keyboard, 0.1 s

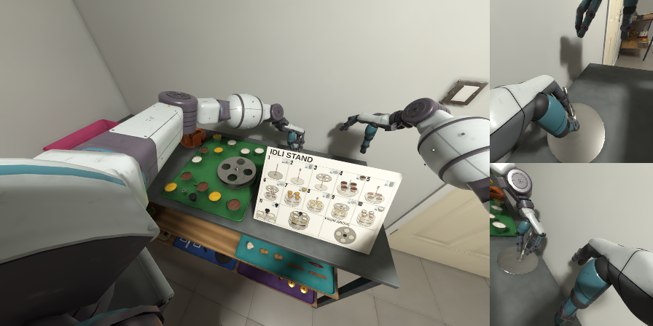R 500 434 624, -6 98 21, -27 -21 94, 119, tips 21 -14 152, 30 130 154, 6 130 154. L 284 567 704, 18 93 -33, -89 0 -46, 2, tips 23 -43 153, 24 -74 155, 9 -56 79. Base. Head 42 43. Camera 628, 0 69 73, 100 0 0

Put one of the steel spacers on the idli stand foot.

L> f8 x2
